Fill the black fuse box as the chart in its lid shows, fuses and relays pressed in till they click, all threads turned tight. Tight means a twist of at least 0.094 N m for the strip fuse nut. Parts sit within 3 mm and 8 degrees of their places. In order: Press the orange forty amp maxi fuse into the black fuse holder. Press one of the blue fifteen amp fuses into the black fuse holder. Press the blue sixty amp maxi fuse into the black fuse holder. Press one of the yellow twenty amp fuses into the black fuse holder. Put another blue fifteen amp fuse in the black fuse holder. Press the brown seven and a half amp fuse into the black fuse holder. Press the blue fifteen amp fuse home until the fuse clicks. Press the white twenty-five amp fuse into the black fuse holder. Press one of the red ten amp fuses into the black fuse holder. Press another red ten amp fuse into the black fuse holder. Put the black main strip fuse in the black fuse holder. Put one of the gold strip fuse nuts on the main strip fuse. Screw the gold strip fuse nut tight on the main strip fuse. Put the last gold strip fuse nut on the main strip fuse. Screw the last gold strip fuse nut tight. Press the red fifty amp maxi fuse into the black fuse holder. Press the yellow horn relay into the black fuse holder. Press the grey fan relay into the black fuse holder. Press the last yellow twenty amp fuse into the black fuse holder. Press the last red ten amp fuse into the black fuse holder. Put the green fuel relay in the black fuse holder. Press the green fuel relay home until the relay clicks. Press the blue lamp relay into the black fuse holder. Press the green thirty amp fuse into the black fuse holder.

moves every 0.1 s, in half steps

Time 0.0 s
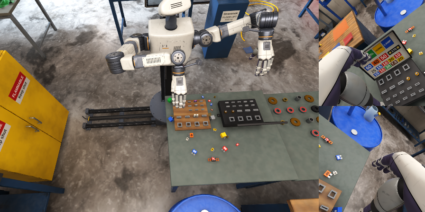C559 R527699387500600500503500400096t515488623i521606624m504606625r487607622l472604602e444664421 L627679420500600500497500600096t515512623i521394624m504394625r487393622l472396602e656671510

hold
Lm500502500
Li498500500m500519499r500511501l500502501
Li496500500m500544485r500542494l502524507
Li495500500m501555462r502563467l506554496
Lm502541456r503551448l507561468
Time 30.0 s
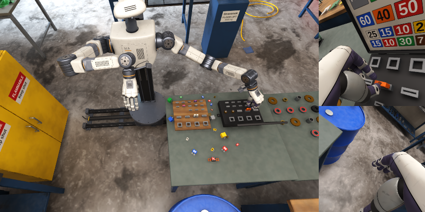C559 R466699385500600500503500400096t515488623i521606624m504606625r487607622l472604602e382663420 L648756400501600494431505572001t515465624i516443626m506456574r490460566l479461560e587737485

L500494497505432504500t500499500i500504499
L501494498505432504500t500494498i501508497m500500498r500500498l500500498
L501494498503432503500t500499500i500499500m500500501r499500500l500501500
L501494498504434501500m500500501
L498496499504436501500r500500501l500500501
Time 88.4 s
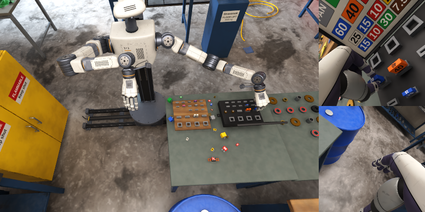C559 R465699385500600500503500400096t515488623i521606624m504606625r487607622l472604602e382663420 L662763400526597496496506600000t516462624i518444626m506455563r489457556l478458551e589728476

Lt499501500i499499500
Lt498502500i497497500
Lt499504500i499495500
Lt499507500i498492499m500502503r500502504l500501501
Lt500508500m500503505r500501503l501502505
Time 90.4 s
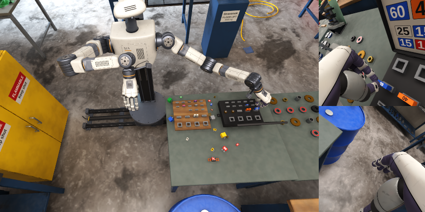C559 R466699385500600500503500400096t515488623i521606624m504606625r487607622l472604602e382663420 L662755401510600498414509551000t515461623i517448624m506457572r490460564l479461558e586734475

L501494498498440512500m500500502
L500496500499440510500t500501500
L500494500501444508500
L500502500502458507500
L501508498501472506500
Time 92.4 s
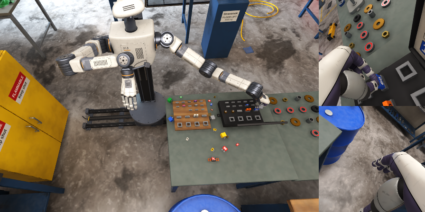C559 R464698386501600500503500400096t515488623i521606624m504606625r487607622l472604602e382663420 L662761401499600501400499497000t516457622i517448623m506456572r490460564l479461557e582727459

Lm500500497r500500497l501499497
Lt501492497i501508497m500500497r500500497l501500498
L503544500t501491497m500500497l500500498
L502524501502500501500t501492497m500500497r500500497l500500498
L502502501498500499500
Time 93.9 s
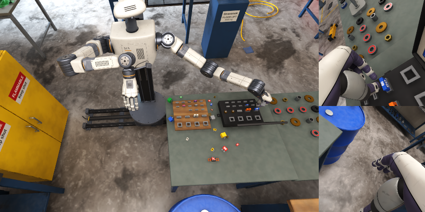C559 R465699385500600500503500400096t515488623i521606624m504606625r487607622l472604602e382663420 L662754401500600500400499498000t515463624i516443625m506457574r490460566l478461559e583727460

Le518484523
Le521480525
Le516482521
Le516480518
L500500500
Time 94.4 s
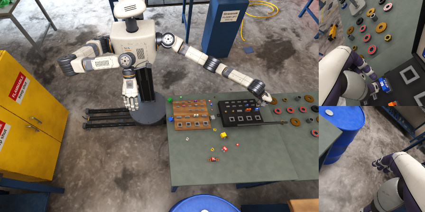C559 R466699385500600500503500400096t515488623i521606624m504606625r487607622l472604602e382663420 L662754401500600500400500497000t515463624i516443625m506457574r490460566l478461559e587722465

Le507490511
hold
hold
hold
L481502495497502500500t500503500i500498500
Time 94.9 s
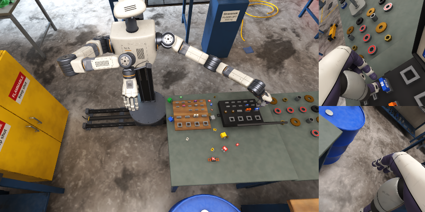C559 R466699385500600500503500400096t515488623i521606624m504606625r487607622l472604602e382663420 L662755401500600499400500498000t515463624i516443625m506457574r490460566l478461559e588720466

L458504488492504501500
L430508484485508503500
L410510480479510506500
L396510475476512506500
L391510474476512506500
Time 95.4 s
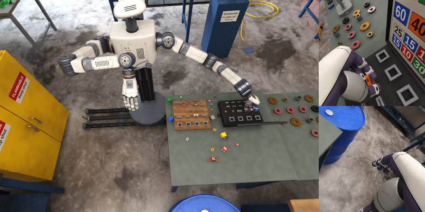C559 R466699385500600500503500400096t515488623i521606624m504606625r487607622l472604602e382663420 L640757394496598483400497506002t515466624i516441625m506456574r490460566l478461559e589729479

L390512473476512506500
L391512472475510505500
L389512470475510505500
L391512472475512505500
L391514472473512504500e473546517
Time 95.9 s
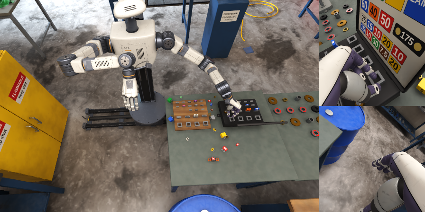C559 R466699385500600500503500400096t515488623i521606624m504606625r487607622l472604602e382663420 L610759385490592462402497517002t515466624i516441625m506456574r490460566l478461559e584742486

L392516473473510504500e470546517
L407532477475510502500
L429548482476510501500
L461554491483508502500
L488548498490504502500
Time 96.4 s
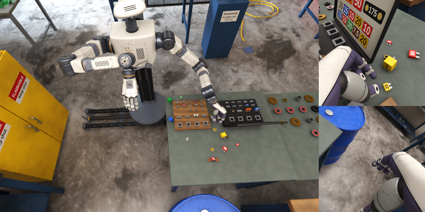C559 R465699385500600500503500400096t515488623i521606624m504606625r487607622l472604602e382663420 L592769380486583445403500525002t515466624i516441625m506456574r490460566l478461559e576754492

L500528500
hold
hold
L500502500
L500504497
L494516479
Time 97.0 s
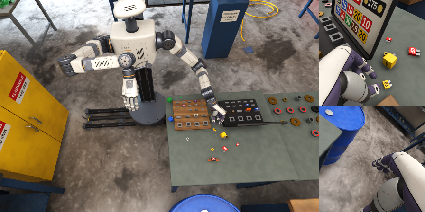C559 R466699385500600500503500400096t515488623i521606624m504606625r487607622l472604602e382663420 L592772379485582445403500525002t515466624i516441625m506456574r490460566l478461559e574756493

L489528463
L490536465
L494536479
L498522493e497504497
L500508500498500499500
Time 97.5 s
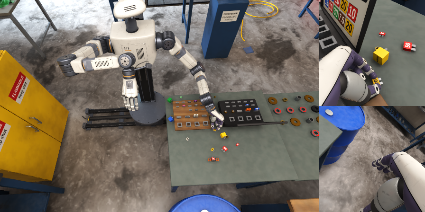C559 R466699385500600500503500400096t515488623i521606624m504606625r487607622l472604602e382663420 L590780373485582444403500525002t515466624i516441625m506456574r490460566l478461559e571758488

hold
hold
hold
Lt500495500i500504500
hold
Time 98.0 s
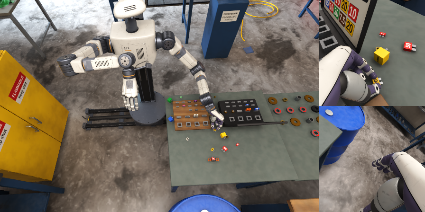C559 R465699385500600500503500400096t515488623i521606624m504606625r487607622l472604602e382663420 L590780373486582444403500525000t515465625i516442626m506456574r490460566l478461559e571758489

Lt500495500i501505500
Lt499495500i501506500
Lt499499500i500503500
Lt500494497i501506497m500500499r500500499
Lt500489495i502511495m500500497r500500497l501500497
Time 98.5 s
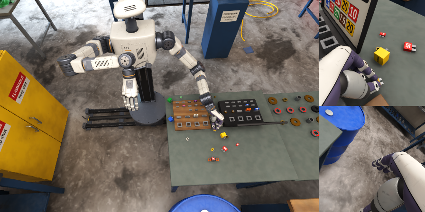C559 R465699385500600500503500400096t515488623i521606624m504606625r487607622l472604602e382663420 L590779373486582444403500525000t516462624i516446626m506456574r490460565l478461559e571758489

Lt501486495i503514494
L498498499t500485495i502514494m500500497r500500497
L498488499m500500497r500500497l501499498
L500474500t501488496i501512495m500500497l501499498
L501462498t501492497i501507497m500500497r500500497l500500498
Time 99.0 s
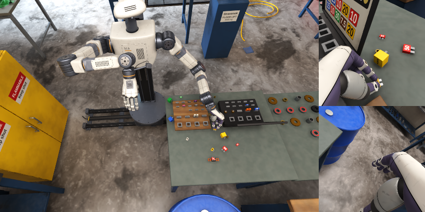C559 R466699385500600500503500400096t515488623i521606624m504606625r487607622l472604602e382663420 L590776373486582444403500525000t514462625i516446625m506456569r490460561l479460555e571758488

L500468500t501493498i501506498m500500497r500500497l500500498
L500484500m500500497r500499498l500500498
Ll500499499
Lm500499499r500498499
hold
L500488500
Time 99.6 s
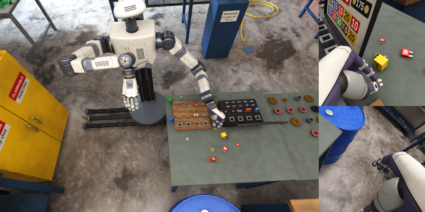C559 R466699385500600500503500400096t515488623i521606624m504606625r487607622l472604602e382663420 L590773373486582444403500525000t514462625i516446625m506455565r490458558l479459553e572756487

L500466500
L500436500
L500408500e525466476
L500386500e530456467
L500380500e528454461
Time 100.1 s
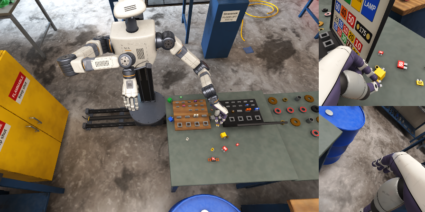C559 R466699385500600500503500400096t515488623i521606624m504606625r487607622l472604602e382663420 L590754373486582444403500525000t514460624i517448625m506455565r490458558l479459553e577750482

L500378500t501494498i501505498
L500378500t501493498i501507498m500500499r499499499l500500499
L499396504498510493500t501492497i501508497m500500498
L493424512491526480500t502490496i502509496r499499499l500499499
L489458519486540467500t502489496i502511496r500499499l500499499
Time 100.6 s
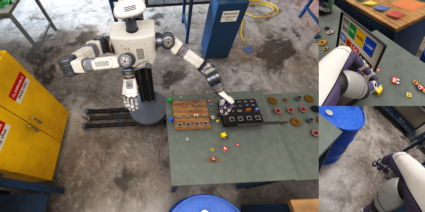C559 R465699385500600500503500400096t515488623i521606624m504606625r487607622l472604602e382663420 L589725374487581443406508533000t514459624i517449625m506455564r490457557l478459552e583740476

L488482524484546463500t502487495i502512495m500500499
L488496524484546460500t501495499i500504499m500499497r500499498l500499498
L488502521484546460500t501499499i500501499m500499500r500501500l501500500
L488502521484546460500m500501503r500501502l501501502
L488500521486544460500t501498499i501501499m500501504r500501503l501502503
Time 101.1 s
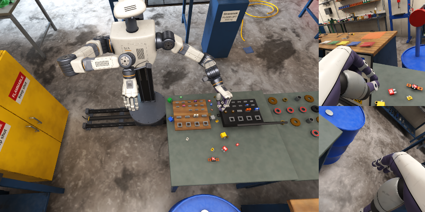C559 R466699385500600500503500400096t515488623i521606624m504606625r487607622l472604602e382663420 L586723380490577437437544564000t515460624i517448625m507455563r490458557l478458551e585742496

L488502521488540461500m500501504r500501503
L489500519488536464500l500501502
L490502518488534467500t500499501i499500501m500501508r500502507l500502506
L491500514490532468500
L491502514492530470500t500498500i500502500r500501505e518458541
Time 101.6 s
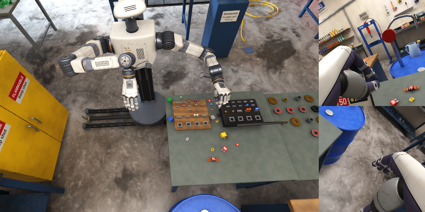C559 R466699385500600500503500400096t515488623i521606624m504606625r487607622l472604602e382663420 L583723385494574433479565573000t514460624i516446626m507457572r490460564l478461558e587738510

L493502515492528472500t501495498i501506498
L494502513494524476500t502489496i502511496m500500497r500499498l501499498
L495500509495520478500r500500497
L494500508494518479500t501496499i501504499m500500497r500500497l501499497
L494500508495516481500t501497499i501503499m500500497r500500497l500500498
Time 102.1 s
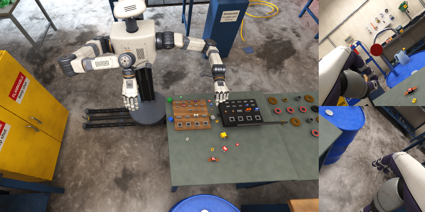C559 R466699385500600500503500400096t515488623i521606624m504606625r487607622l472604602e382663420 L581723388496571429510571570000t515458624i517448625m507457571r490460563l479460557e590728517

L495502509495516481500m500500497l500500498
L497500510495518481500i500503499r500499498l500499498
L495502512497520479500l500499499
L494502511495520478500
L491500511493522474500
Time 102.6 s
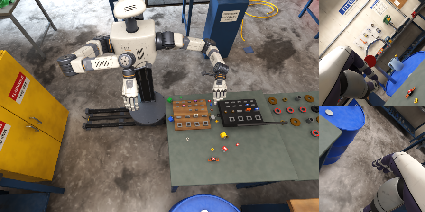C559 R466699385500600500503500400096t515488623i521606624m504606625r487607622l472604602e382663420 L580723390497569427535569564000t515459624i517447626m507457568r490459560l479460554e590730518

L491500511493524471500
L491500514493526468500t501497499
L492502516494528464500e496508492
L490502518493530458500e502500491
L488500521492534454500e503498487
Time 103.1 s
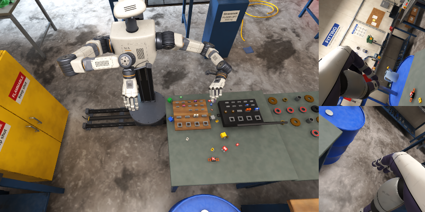C559 R466699385500600500503500400096t515488623i521606624m504606625r487607622l472604602e382663420 L578723394500565424569555547000t515459624i517447626m507457568r490459560l478459554e588734516

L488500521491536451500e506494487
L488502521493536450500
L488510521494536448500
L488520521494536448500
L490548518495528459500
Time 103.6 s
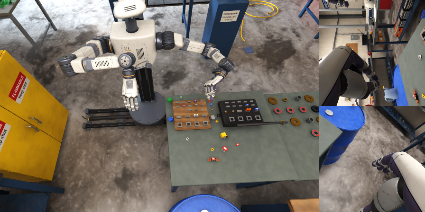C559 R466699385500600500503500400096t515488623i521606624m504606625r487607622l472604602e382663420 L574725400503559419597517516000t515459624i517447626m507457568r490459560l478459554e590732513

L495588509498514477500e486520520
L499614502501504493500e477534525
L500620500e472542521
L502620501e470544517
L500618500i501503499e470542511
